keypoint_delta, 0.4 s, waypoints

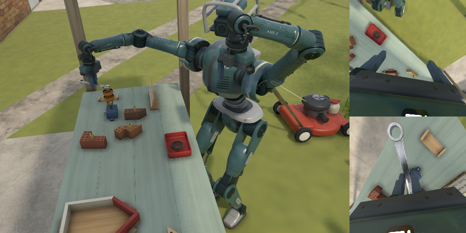R -471 741 1388, -1 100 0, 51 0 86, 17. L 184 485 878, 0 100 0, 63 0 -77, 110. Base. Camera 919, -2 57 82, 100 4 0

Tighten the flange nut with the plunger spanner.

R509499513507500516496500484 L500500500 B500500500
